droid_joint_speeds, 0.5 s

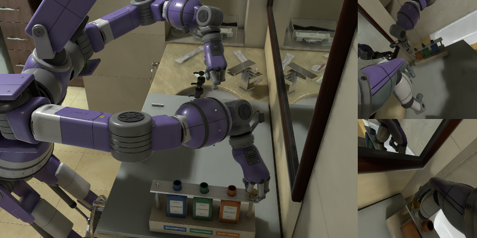R joints 123 17 -106 63 65 -89 106, 667 -156 174, 0 0 -100, 53 -85 0, 18, tips 15 29 124, 24 61 125, 6 63 125, -10 43 56. L joints 130 60 -92 95 118 -68 -37, 519 205 277, 0 1 -100, -35 94 1, 32, tips 16 -15 109, 16 -79 109, 6 -44 74, -10 -40 66. Torso joints 411. Base. Camera 570 -843 921, -12 79 -60, 99 15 0

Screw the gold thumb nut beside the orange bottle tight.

[0.01, 0.02, 0.01, 0.03, -0.01, 0.01, -0.03, 0.95, -0.003, -0.023, 0.006, 0.002, 0.013, 0.004, 0.001, 0.010, 0.004, 0.000, 0.000, 0.000, 0.00, 0.00, 0.00, 0.00, 0.00, 0.00, 0.00, 0.66, 0.000, 0.000, 0.000, 0.000, 0.000, 0.000, 0.000, 0.000, 0.000, 0.000, 0.000, 0.000, 0.000, 0.000, 0.000, 0.000]
